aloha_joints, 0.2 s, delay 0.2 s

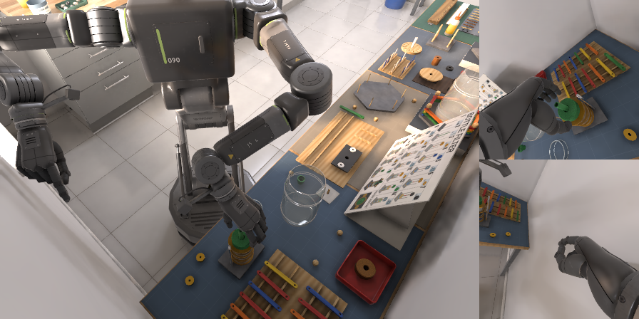R joints 126 80 -123 126 -114 50 -137, 439 -303 312, 17 4 -98, 96 21 17, 0, tips 32 78 95, 29 110 122, 6 40 64, -10 37 59, -22 37 54. L joints 88 18 -105 84 56 -90 117, 550 113 165, 0 0 -100, -69 -72 0, 63, tips 16 -8 125, 22 -87 126, 4 -85 125, -13 -83 122, -28 -86 110. Torso joints 377. Base. Camera 865 92 893, -61 4 -79, 9 100 -2
[1.539, 0.316, -1.833, 1.461, 0.972, -1.574, 2.041, 0.65, 0.016, -0.008, 0.125, 0.022, -0.087, 0.126, 0.004, -0.085, 0.125, -0.013, -0.083, 0.122, -0.028, -0.086, 0.110, 2.194, 1.396, -2.142, 2.201, -1.992, 0.878, -2.382, 0.00, 0.032, 0.078, 0.095, 0.029, 0.110, 0.122, 0.006, 0.040, 0.064, -0.010, 0.037, 0.059, -0.022, 0.037, 0.054, 0.377, 0.000, 0.000, 0.000]

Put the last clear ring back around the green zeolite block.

[1.630, 0.415, -1.798, 1.663, 1.012, -1.640, 2.020, 0.81, 0.015, 0.000, 0.125, 0.022, -0.093, 0.125, 0.004, -0.094, 0.125, -0.013, -0.094, 0.122, -0.028, -0.095, 0.107, 2.191, 1.396, -2.144, 2.203, -1.999, 0.876, -2.377, 0.00, 0.032, 0.078, 0.094, 0.029, 0.110, 0.121, 0.005, 0.040, 0.065, -0.010, 0.038, 0.059, -0.022, 0.038, 0.055, 0.378, 0.000, 0.000, 0.000]
